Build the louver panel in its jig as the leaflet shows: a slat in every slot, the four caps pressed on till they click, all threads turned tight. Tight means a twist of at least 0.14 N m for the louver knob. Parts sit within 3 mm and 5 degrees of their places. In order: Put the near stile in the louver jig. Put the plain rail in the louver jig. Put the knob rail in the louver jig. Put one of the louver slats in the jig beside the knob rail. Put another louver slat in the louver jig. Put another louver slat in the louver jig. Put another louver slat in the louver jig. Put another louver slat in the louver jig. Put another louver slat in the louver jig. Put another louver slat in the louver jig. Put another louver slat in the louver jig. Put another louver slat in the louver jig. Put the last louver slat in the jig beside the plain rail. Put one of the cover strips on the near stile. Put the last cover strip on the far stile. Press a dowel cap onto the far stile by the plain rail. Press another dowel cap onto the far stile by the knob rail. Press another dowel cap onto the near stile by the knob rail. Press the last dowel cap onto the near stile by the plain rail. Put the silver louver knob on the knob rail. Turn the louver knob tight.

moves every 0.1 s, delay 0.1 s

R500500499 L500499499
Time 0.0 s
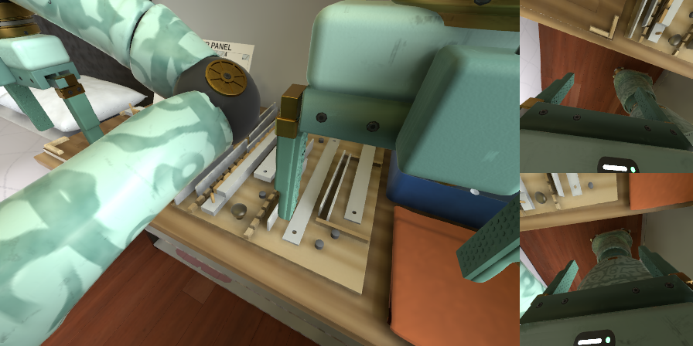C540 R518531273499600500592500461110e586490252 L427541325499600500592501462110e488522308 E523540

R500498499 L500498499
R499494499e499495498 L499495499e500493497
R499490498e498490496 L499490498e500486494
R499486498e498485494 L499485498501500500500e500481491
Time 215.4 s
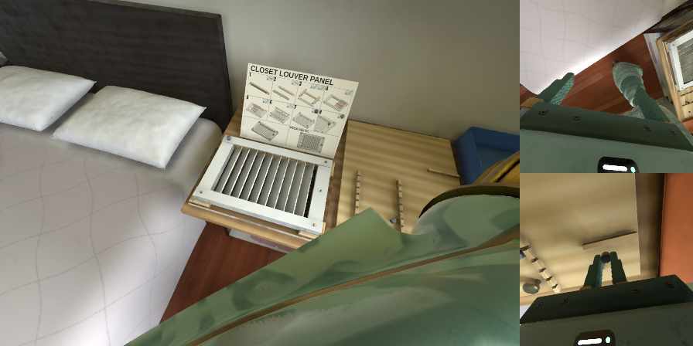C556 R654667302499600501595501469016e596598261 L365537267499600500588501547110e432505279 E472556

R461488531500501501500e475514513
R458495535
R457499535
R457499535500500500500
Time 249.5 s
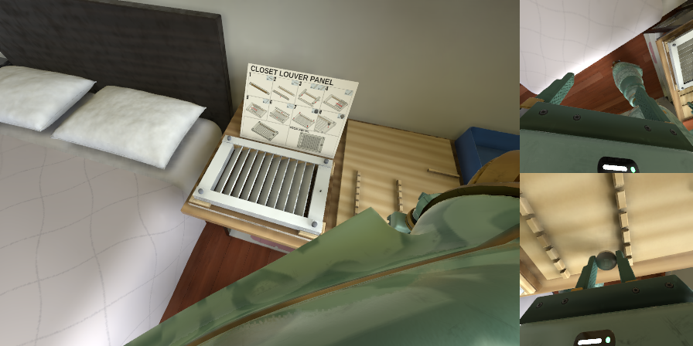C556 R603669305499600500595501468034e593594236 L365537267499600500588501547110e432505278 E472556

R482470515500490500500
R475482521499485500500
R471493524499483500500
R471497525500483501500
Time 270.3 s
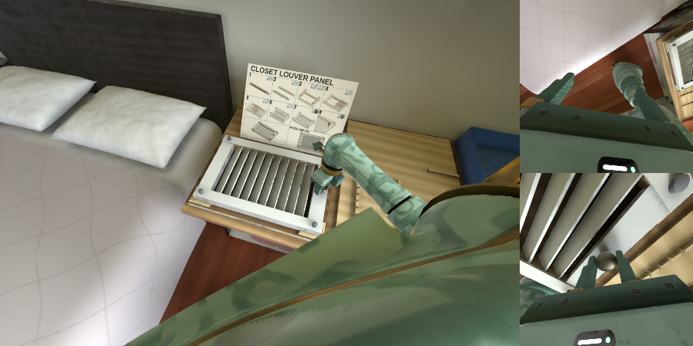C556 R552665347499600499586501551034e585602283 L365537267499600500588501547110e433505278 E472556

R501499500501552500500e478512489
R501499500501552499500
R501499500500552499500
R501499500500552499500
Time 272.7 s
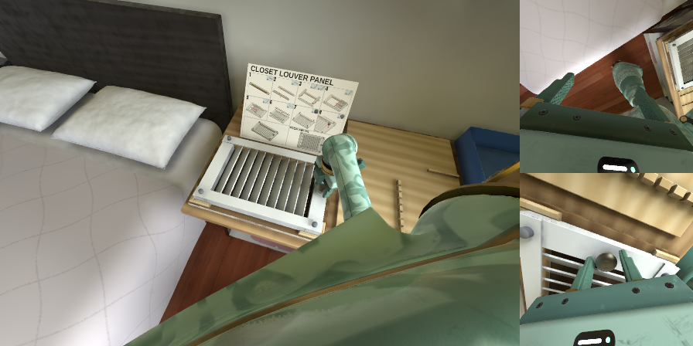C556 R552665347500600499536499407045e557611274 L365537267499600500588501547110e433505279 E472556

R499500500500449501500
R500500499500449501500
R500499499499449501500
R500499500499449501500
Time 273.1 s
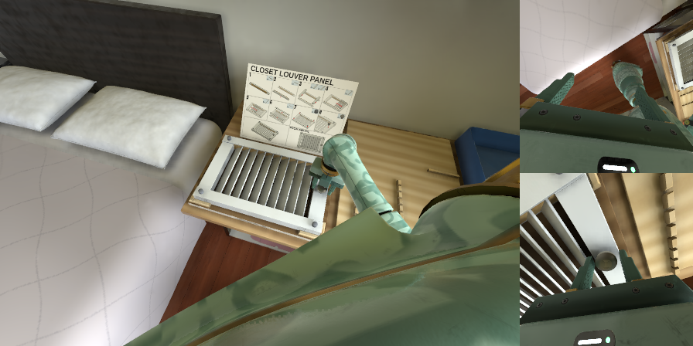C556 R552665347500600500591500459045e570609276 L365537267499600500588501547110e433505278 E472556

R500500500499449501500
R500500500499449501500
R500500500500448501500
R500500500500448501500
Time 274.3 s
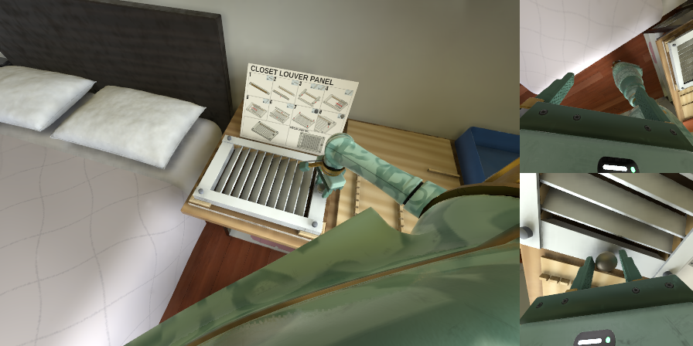C556 R552665347500600499467500594045e593595289 L365537267499600500588501547110e432505278 E472556

R499499499500449501500
R500499500500451501500
R500500500500459500500e504494505
R500500500500473500494
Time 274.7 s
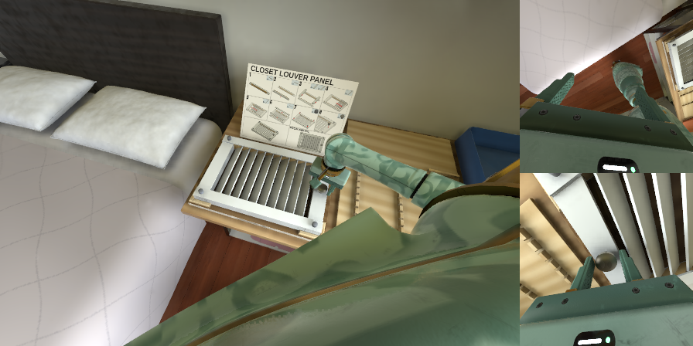C556 R552665347499600500412500547045e597591293 L365537267499600500588501547110e433505278 E472556

R500500499500496500500
R501499500500517500494
R501499500500535500500
R500499500500547500494e494509492
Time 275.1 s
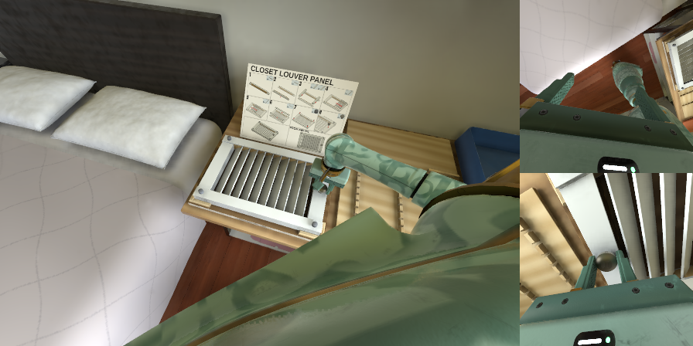C556 R552665347499600499413500550035e597590293 L365537267499600500588501547110e432505278 E472556

R500499500500552500500
R500499500500552500494
R500499499500552500500
R500499499500552500500e489511490
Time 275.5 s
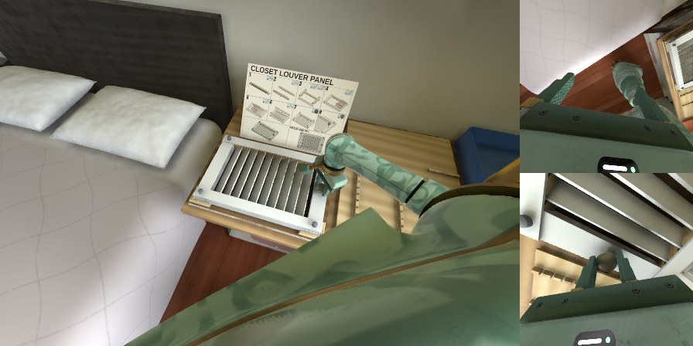C556 R552665347499600499473500596034e594594290 L365537267499600500588501547110e433505278 E472556

R500499500500552499500
R500499500500552499500
R500499500500552500500
R500499500501552500500
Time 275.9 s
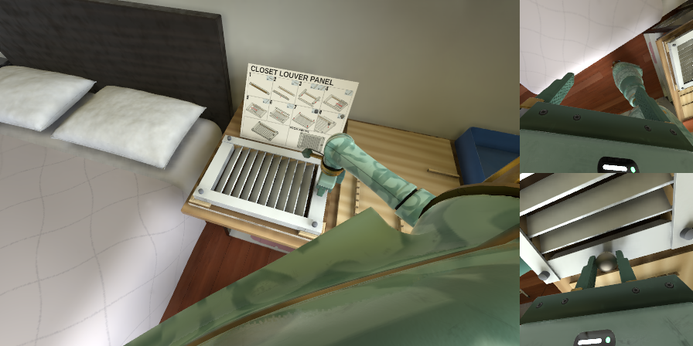C556 R552665347499600499549501587034e590599286 L365537267499600500588501547110e433505278 E472556

R501499499501552500500e483512489
R501499499500552500500
R500499499500552499500
R500499500500552499500
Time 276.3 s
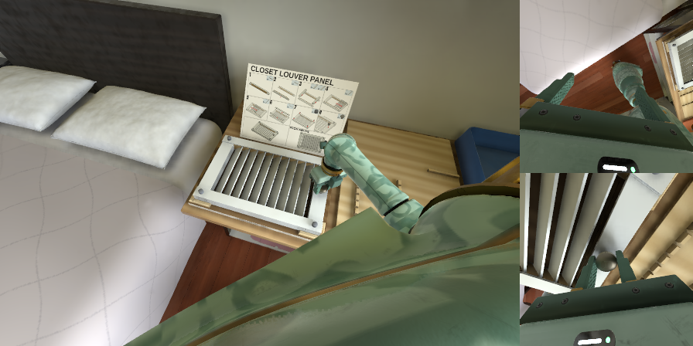C556 R552666347499600499596501527034e583603281 L365537267499600500588501547110e433505278 E472556

R501499500501552499500
R501499500501553499500
R501499499501552499500
R501499499501552499500
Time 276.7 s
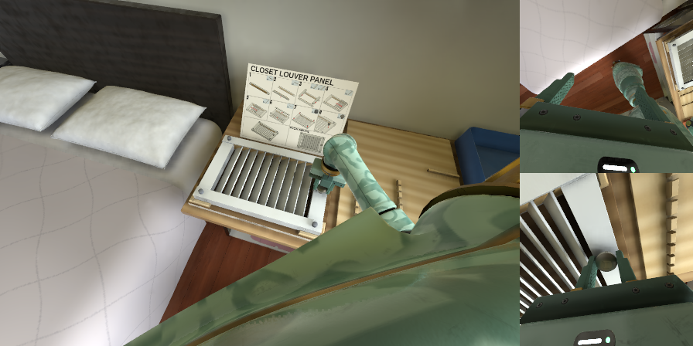C556 R552666347499600499587500451034e573608277 L365537267499600500588501547110e433505278 E472556

R501499499500552500500
R501499499500552500500
R501499499500552499500
R501499500500552499500e469502499
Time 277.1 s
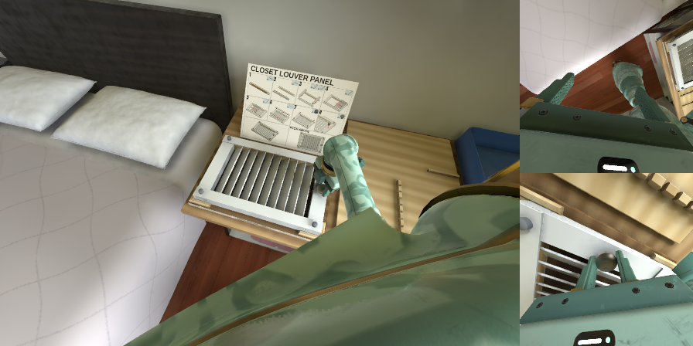C556 R552666347499600500526500404034e560611274 L365537267499600500588501547110e433505278 E472556

R501499499500551499500
R501499499500550499500
R501499499500541499500e476498503
R501499500500529500500
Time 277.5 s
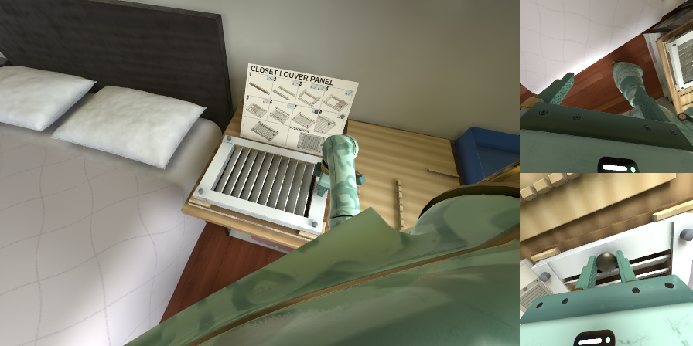C556 R552666347499600499453499412034e546611274 L365537267499600500588501547110e433505278 E472556

R501499500500516500500e487498502
hold
hold
R501499500500488500511
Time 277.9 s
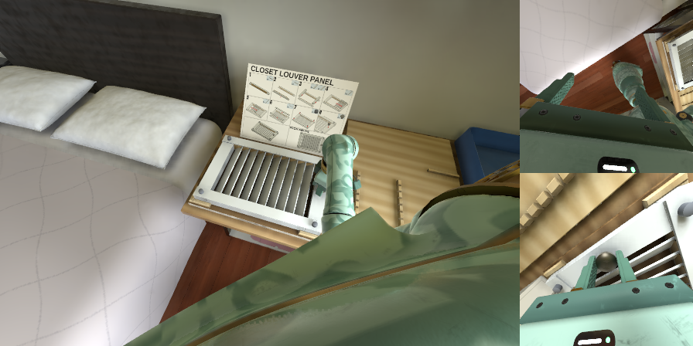C556 R552666347499600499436498423034e541610276 L365537267499600500588501547110e433505278 E472556

R501499500500475500500
R501499500500462500500
R500500500500452501500e530503497
R499500500500447501500
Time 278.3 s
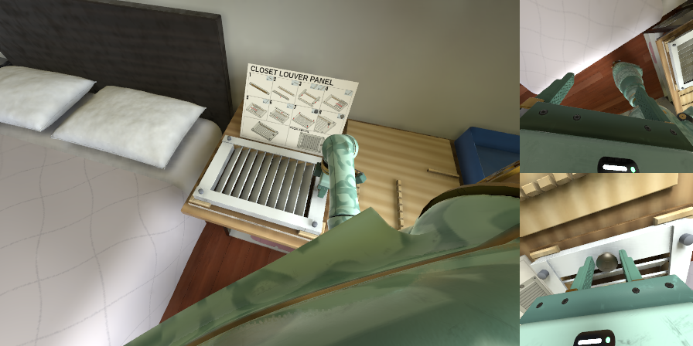C556 R552666347500600499474499403045e545611275 L365537267499600500588501547110e432505279 E472556

R499500500500447501500
R499500500499447501500
R499500500499447501500e535495504
R500500499499447501500
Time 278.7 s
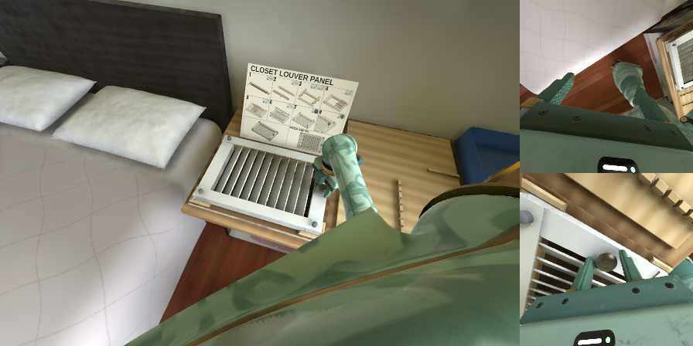C556 R552665347500600499552499415045e559611275 L365537267499600500588501547110e433505278 E472556

R500499499499447501500
R500499500500447501500
R500500500500447501500
R500500500499447501500
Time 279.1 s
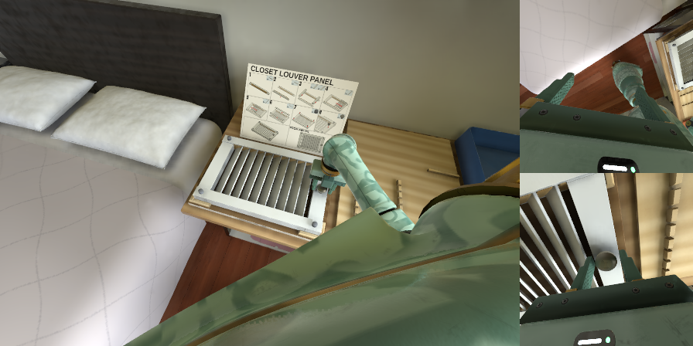C556 R552666347500600500598500478045e573608277 L365537267499600500588501547110e432505278 E472556

R499499500499447501500
R499500500500447501500
R500500500500447501500
R500499500500447500500e515490509
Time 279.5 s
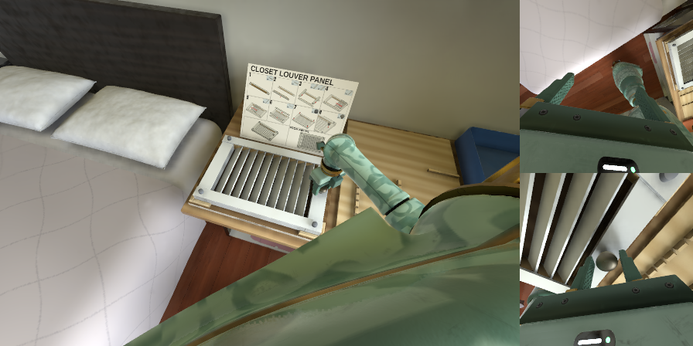C556 R552666347499600500584501555045e584603282 L365537267499600500588501547110e432505278 E472556

R500499500500447500500
R500500499499447500500
R500500499499447500500e512490510
R500499500500447501500
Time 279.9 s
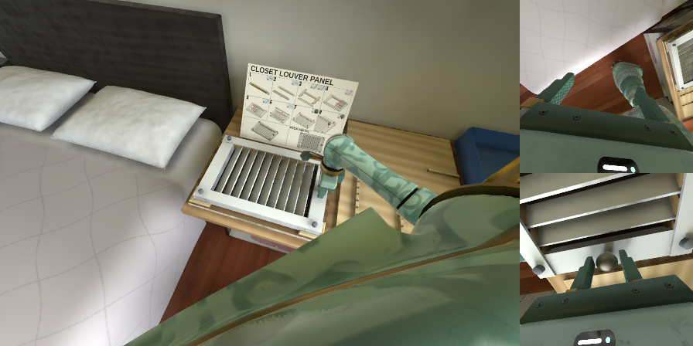C556 R552666347500600499518501598045e590598286 L365537267499600500588501547110e433505278 E472556

R500499500500447501500
R500499500500447500500e507490508
R500500500500447500500
R500500500499447501500
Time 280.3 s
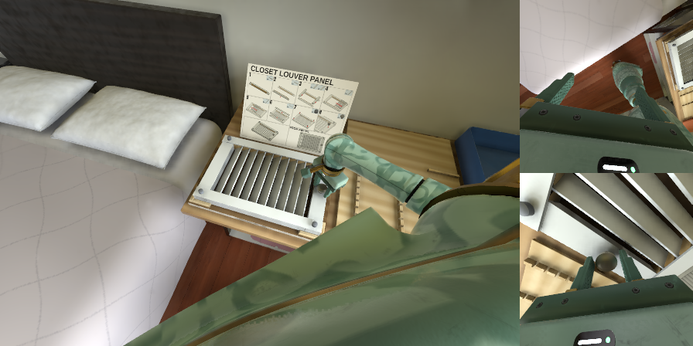C556 R552666347500600499442500582045e595594290 L365537267499600500588501547110e432505278 E472556

R500499500499449500500e506493507
R500499500500458500500
R500500499500472501494
R500499499500495501500
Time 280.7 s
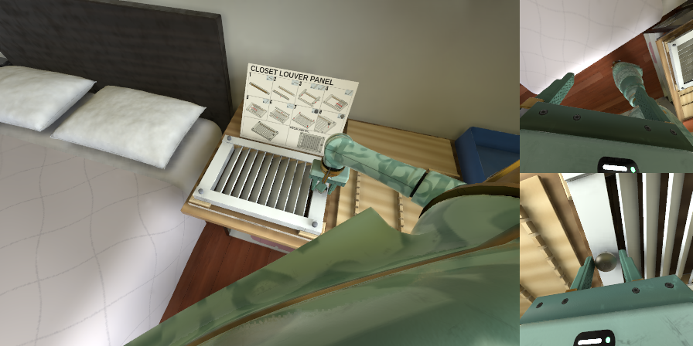C556 R552665347500600499404500527041e597590293 L365537267499600500588501547110e433505278 E472556

R500499500500517500494
R500500500500536500500
R500500500500547500494e494509491
R500500500500552499500
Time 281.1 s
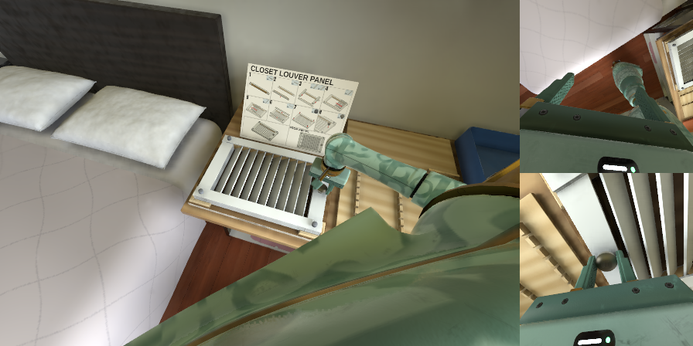C556 R552665347499600499417500556035e597590293 L365537267499600500588501547110e432505278 E472556

R500500500500552499494
R500500500500552500500
R501500499500552500500e490511490
R500500499500552499500
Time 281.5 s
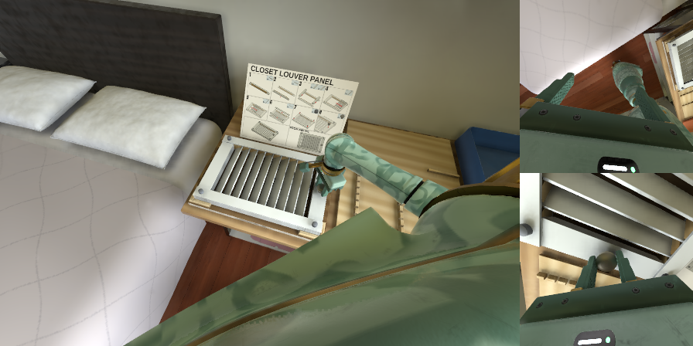C556 R552665347499600499482500598034e594594289 L365537267499600500588501547110e432505278 E472556

R500500499500552499500
R500500500500552500500
R500500500500552500500
R500500500500552500500e484512489
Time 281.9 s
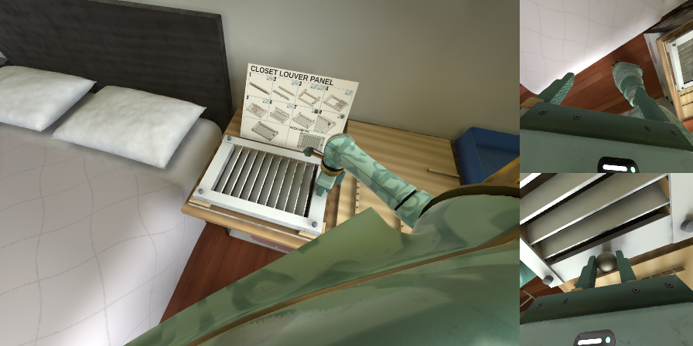C556 R552666347499600499556501583034e589599285 L365537267499600500588501547110e432505278 E472556

R500500500501552500500
R500500499501552500500
R501500499500552500500
R501500500500552499500
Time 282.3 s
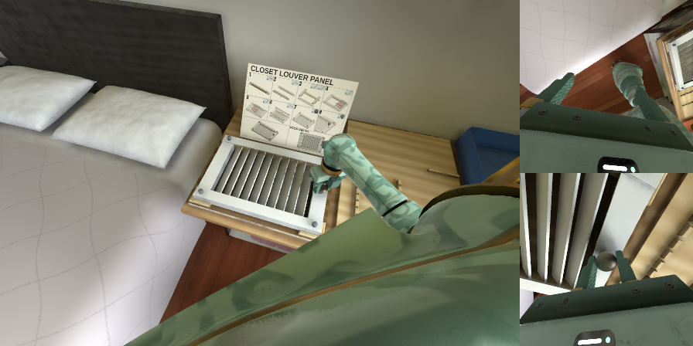C556 R552666347499600499598501519034e582604281 L365537267499600500588501547110e433505278 E472556

R501500500500552499500
R501500500501552499500
R501500500501552499500
R501500500500553499500
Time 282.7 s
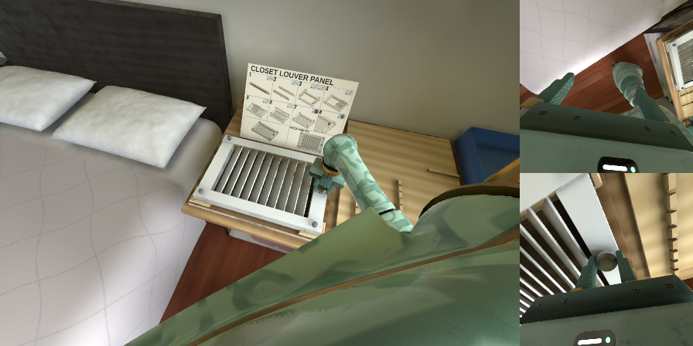C556 R552666347499600499583500444034e572608277 L365537267499600500588501547110e433505278 E472556

R501500499500554499504
R501500499501554499500
R501500499501553499500
R501500499501553500500
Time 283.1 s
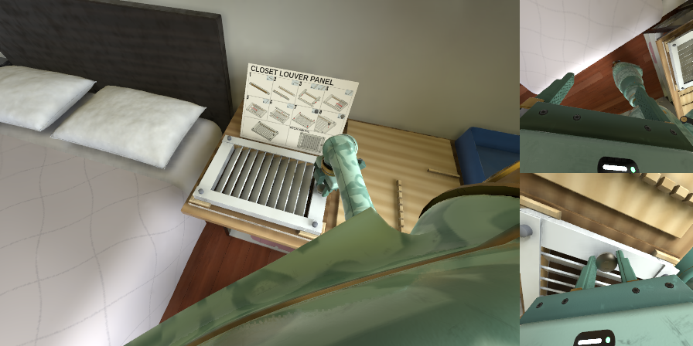C556 R552666347499600499519499402036e558611274 L365537267499600500588501547110e433505278 E472556

R500500499501552500500e470499500
R500500500500543499500
R500500500500531499500
R499500501501517499500
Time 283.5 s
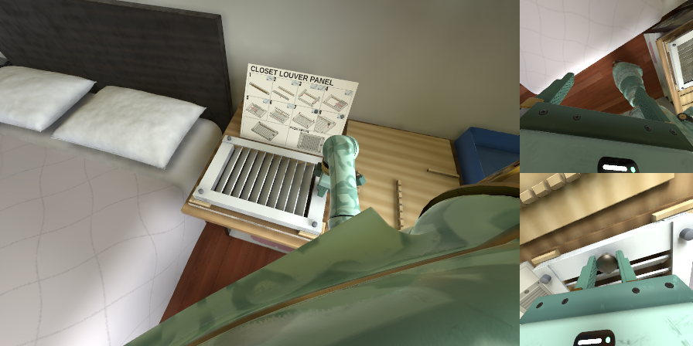C556 R552666347499600499454498411035e546611275 L365537267499600500588501547110e433505279 E472556

R500499501
hold
hold
R500499500500501500504
R500499500500501500522
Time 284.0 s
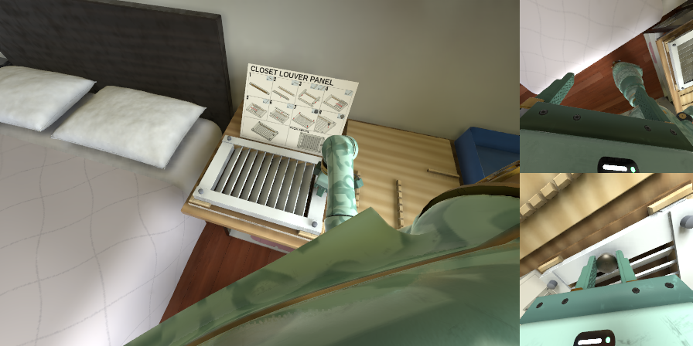C556 R552666347500600499446499416034e543611275 L365537267499600500588501547110e433505279 E472556

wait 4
R500500500
hold
hold
R500493500
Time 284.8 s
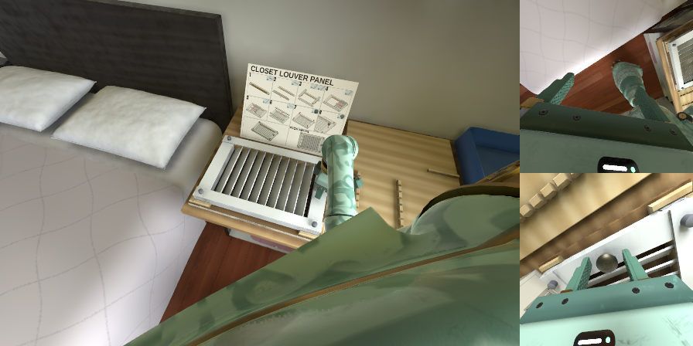C556 R552666347500600499445499416056e543611275 L365537267499600500588501547110e433505279 E472556

R500484500
R502474500e491499504
R506468501500498500500e490498508
R517469507500492500500e497497516
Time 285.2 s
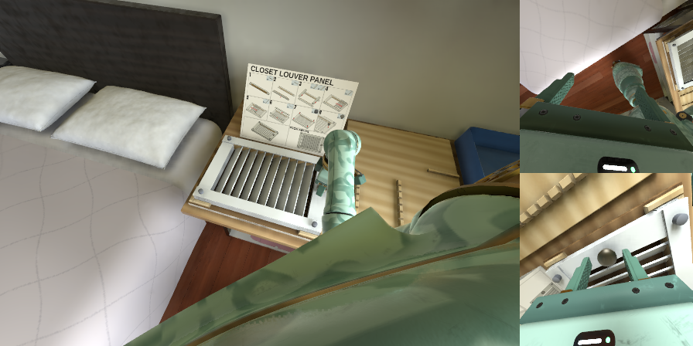C556 R552659347500600499445499416056e540610276 L365537267499600500588501547110e433505278 E472556

R528473512499487501500e508496522
R535477514499484500500
R537480514499483500500
R536481514499484500500
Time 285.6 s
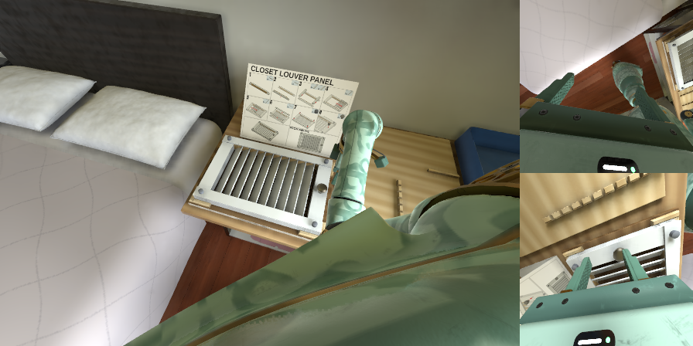C556 R563647351499600500461499408056e542609284 L365537267499600500588501547110e432505278 E472556

R535480514500484500500e522493523
R533481513500485500500e523493520
R529484511500487500500e521493518
R521489508500491500500
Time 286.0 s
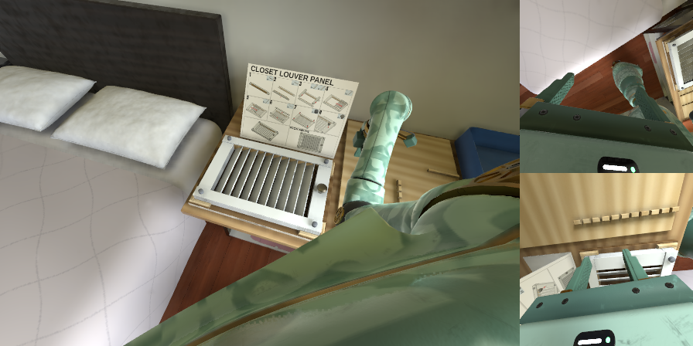C556 R578639357499600499484499401056e551606294 L365537267499600500588501547110e433505278 E472556

R514492505500494500500
hold
R502498500
hold
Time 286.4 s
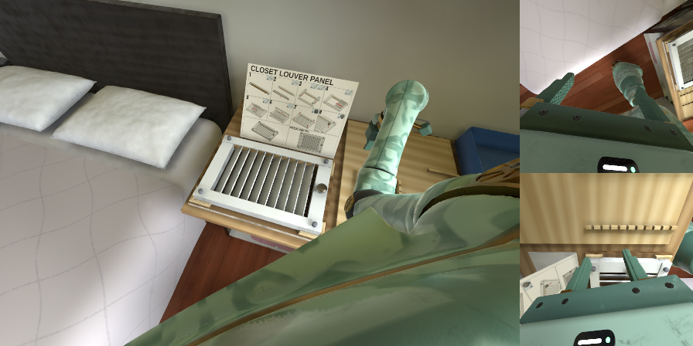C556 R585636360499600499494499400056e556604298 L365537267499600500588501547110e432505278 E472556

hold
R500500500
hold
hold
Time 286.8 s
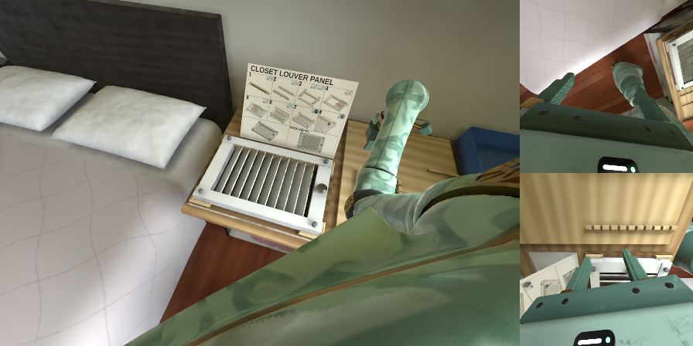C556 R585636360499600499494499400056e556604298 L365537267499600500588501547110e432505278 E472556

hold
hold
hold
hold
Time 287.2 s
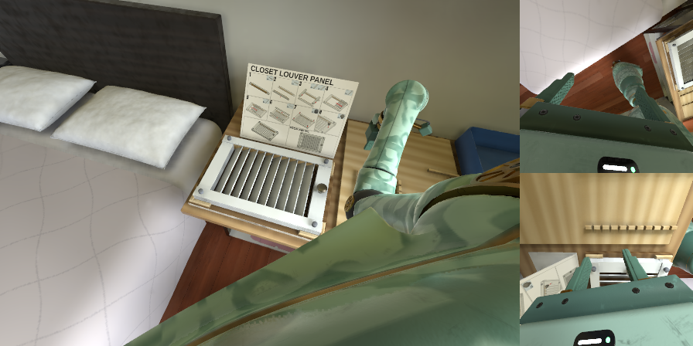C556 R585636360499600499494499400056e556604298 L365537267499600500588501547110e433505278 E472556

done
